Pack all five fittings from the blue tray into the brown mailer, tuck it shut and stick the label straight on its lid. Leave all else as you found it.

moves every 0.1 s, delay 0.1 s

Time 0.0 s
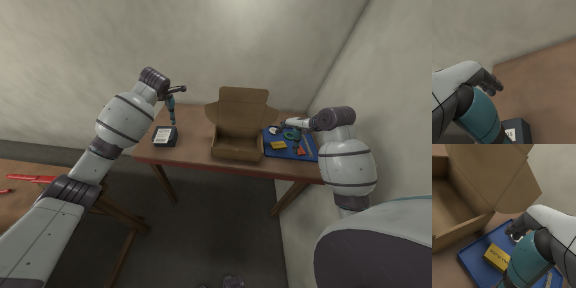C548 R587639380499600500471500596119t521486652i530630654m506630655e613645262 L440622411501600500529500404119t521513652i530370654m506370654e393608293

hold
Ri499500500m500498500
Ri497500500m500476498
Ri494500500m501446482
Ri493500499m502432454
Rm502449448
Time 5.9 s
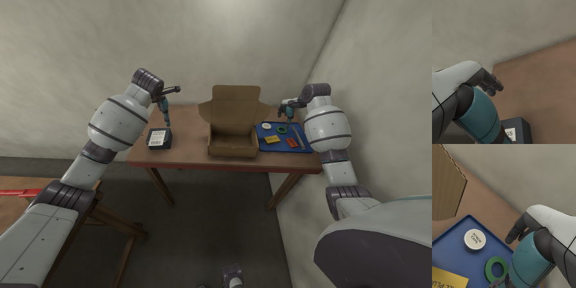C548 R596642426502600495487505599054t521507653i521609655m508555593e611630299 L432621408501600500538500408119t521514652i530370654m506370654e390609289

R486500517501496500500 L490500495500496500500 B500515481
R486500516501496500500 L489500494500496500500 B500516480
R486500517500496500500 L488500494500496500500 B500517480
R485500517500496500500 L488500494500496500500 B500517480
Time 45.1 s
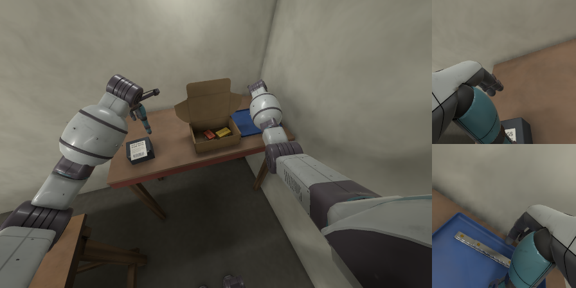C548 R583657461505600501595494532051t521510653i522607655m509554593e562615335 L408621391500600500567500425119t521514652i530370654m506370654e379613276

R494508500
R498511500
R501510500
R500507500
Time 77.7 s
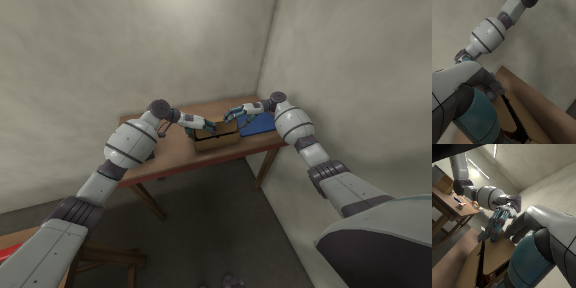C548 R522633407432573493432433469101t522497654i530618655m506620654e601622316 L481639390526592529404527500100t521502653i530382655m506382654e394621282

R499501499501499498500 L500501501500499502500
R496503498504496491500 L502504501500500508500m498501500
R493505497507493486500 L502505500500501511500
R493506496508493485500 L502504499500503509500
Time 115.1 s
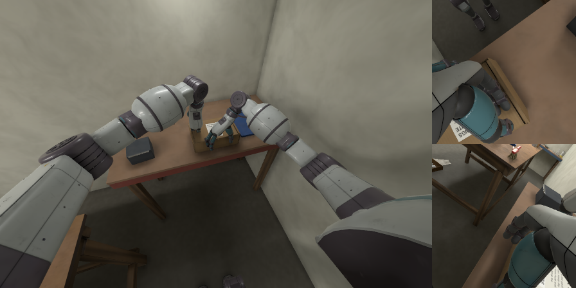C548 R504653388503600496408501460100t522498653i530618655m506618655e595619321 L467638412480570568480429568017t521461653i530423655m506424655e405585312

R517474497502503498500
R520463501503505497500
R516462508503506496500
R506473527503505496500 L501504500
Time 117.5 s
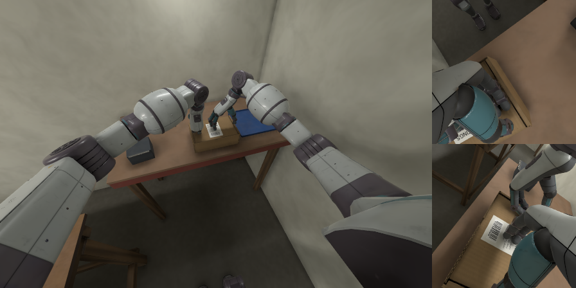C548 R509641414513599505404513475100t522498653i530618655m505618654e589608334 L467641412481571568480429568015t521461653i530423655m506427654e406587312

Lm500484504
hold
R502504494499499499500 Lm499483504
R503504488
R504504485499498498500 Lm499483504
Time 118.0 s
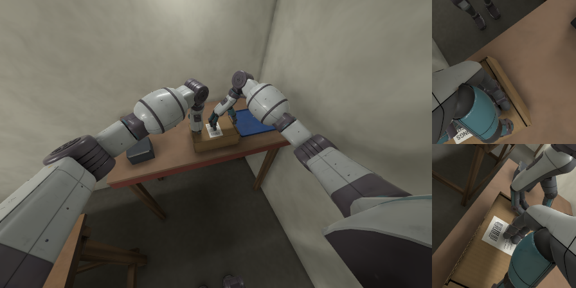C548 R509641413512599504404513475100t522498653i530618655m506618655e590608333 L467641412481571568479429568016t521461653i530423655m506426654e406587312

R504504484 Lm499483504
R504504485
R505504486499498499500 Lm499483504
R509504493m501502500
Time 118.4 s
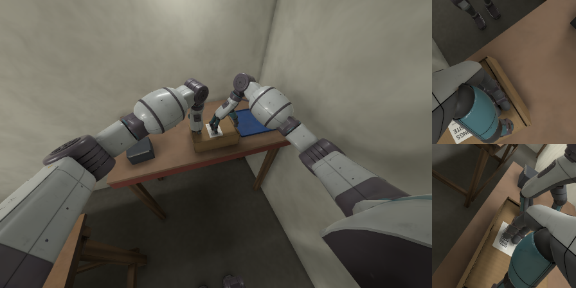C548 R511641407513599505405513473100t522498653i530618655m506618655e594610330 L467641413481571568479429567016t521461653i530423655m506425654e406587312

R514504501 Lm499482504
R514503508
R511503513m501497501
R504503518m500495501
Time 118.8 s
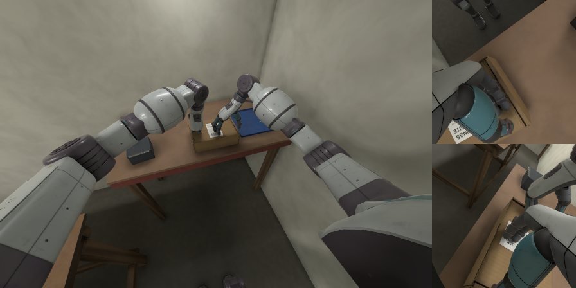C548 R515641406512599504405513472102t522498653i530618655m507623654e597610329 L467641413481570568479429567016t521461653i530423655m506424654e406587312

R498503521500501498500m499493501
R494503522m499495501
R494503523m498496501
R494503523
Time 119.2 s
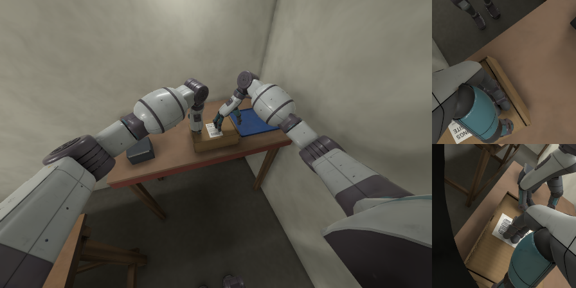C548 R515641414512599504405513472100t522498653i530618655m508618655e592607333 L467641413481570568479429567016t521461653i530423655m506424655e406587312

R494503521m498499500
R489503516m498501500
R485504510m498502500
R481503503m498504501
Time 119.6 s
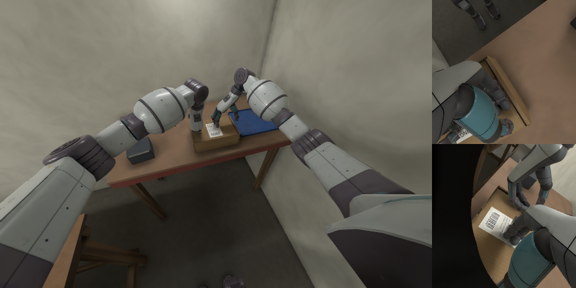C548 R512640421512599504405513472098t522498653i530618655m506614654e585604338 L467641413481570568480429567016t521461653i530423655m506424655e406587312

R479503497m499505501
R479504495m500506501
R480504495m500506500
R487504497m500507500
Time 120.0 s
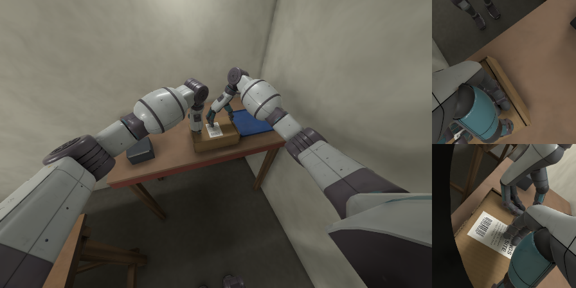C548 R504640421513599504405514472098t522498653i530618655m505614655e580605339 L467641413481570568480429567016t521461653i530423655m506424655e406587312

R494504499m500508500
hold
Rm501508500 Lm499484504
R500504499m501508500
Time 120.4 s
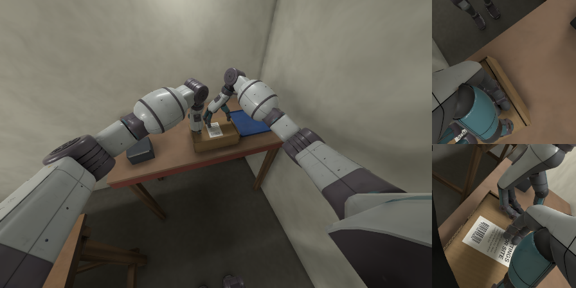C548 R501640420513599504405514472099t522498653i530618655m505616654e579605339 L467641413481570568480429567016t521461653i530423655m506424655e406587312

R501504493
R503505487
R505505484
R506505484
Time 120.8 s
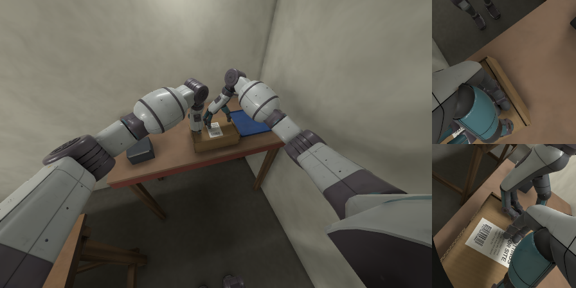C548 R501640417513599505405513473101t522498653i530618655m505622654e581607337 L467641412481571568479429567016t521461653i530423655m506424655e406587312

R505505484m502500501
R505504484m502498501
R505504483499500499500m502497501
R505504483m501497501
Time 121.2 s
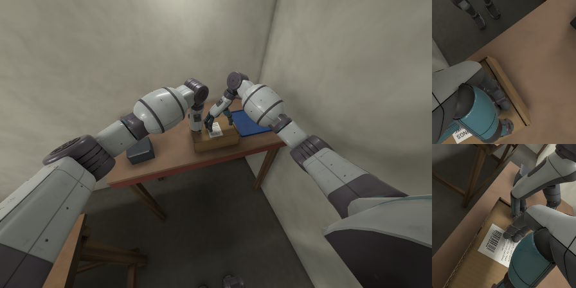C548 R503640410512599505405513473102t522498653i530618655m506623654e587610333 L467641413481571568479429567016t521461653i530423655m506424655e406587312

R506504484m501497501
R505504485m501497501
R503504491
Rm501498500 Lm499485504
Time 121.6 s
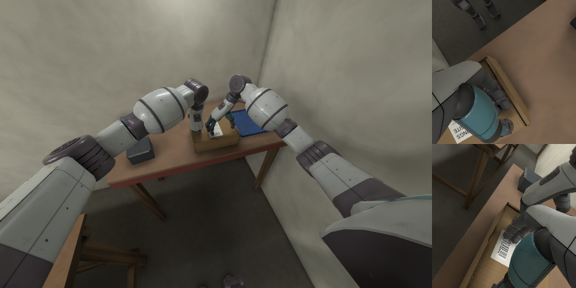C548 R505641404512599505405513473100t522498653i530618655m506619655e592612330 L467641413481571568479429567017t521461653i530423655m506424655e406587312

R501504500
hold
R501502500m500499500 L500505499m500485504
R502491501 L499493499
R506479502500502499500t500498500i500501500m500501500 L495479497t500502500i500498499m500483503
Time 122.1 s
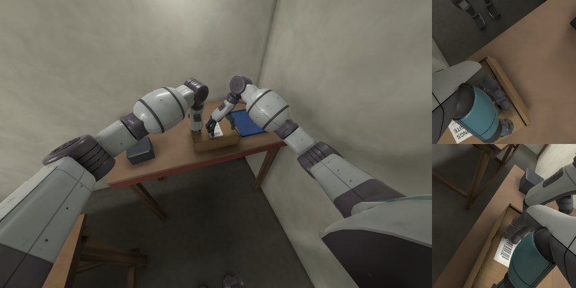C548 R506641402512599504405513473099t522498653i530618655m506618655e593612329 L467640412481571568480429568017t521461653i530423655m506422656e406587311

R518469506500510501500t500494500i500505500m500505500 L486471493t500505501i500495500m500485501
R530468508499518504500t500491500i500506501m500509500 L478471487t500509500i500492500m500500497
R536469508499522506500t500490499i500509499m500511500 L475475483t500511500i500490500
R537469509500523506500i500507499 L475475484t500512500i500489500m500502497e472488489
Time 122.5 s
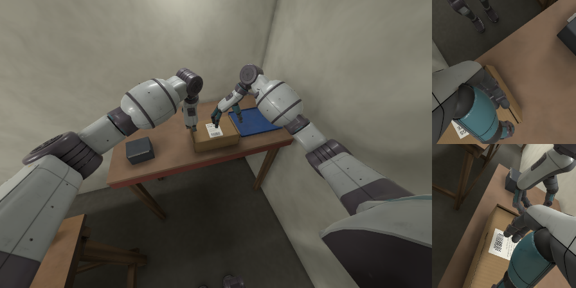C548 R515627405509600502401509491113t521491653i530624655m506624655e599609328 L461628408480570568480429567034t521466653i530417655m506407657e400583310

R537469511500523506500 L474475485t500512500i500488500m500495499
R534472510500521506500 L475477486t500512500i500488500m500491499
R521484506500513504500 L484487491t500511500i500488500m500489500
R507495501500505501500 Lt500511500i500489500m500489500
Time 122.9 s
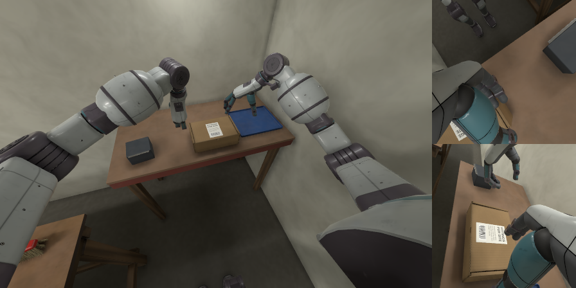C548 R530614409500600500403500524119t521486652i530628654m506630655e613606322 L450617402480570569480429567061t521482653i530401655m506401655e387578305

R500502501 Lt500512500i500489500m500489500
Lt500512500i500489500m500489500
L500501501t500512500i500489500m500489500
Lt500512500i500489500m500489500
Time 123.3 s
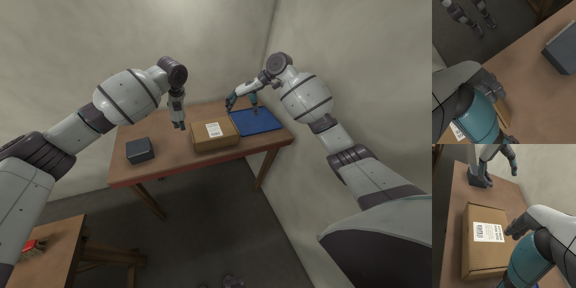C548 R530614409500600500403500525119t521486652i530628654m506630655e613606321 L450617402480570568480429567085t521495653i530389655m506389655e387578304

Lt500512500i500489500m500489500
Lt500511499i500489499m500489499
Lt501509499i500493500m500489500
Li500494499
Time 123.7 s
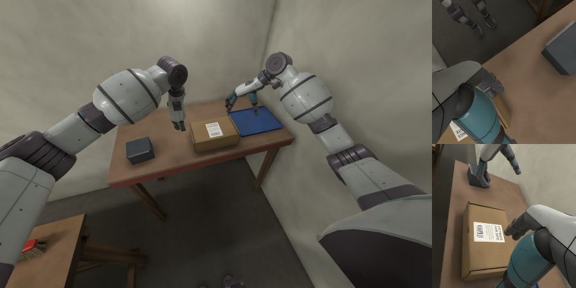C548 R530614409500600500403500524119t521486652i530628654m506630655e613606322 L450617402480570568480429567114t521509653i530375654m505375654e387577305

Lt500504499
hold
Lt500501500
hold
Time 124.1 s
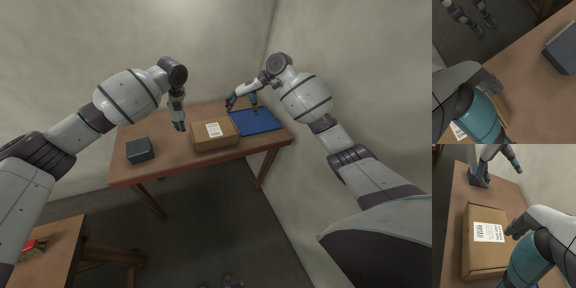C548 R530614409500600500403500524119t521486652i530628654m506630655e613606321 L450617402480570568480429567119t521514652i530370654m505370655e387578304

hold
hold
hold
hold
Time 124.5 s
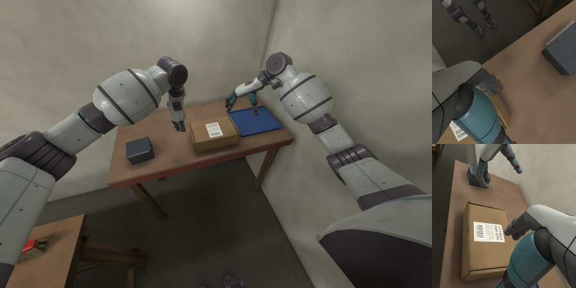C548 R530614409500600500403500524119t521486652i530628654m506630655e613606321 L450617402480570568480429568119t522514652i530370654m505370655e387578304

hold
hold
hold
hold
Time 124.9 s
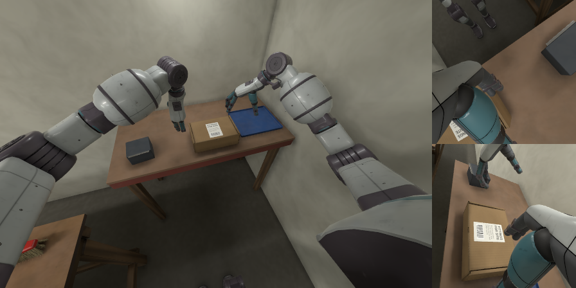C548 R530614409500600500403500524119t521486652i530628654m506630655e613606321 L450617402480570568480429568119t522514652i530370654m505370655e387578304

done
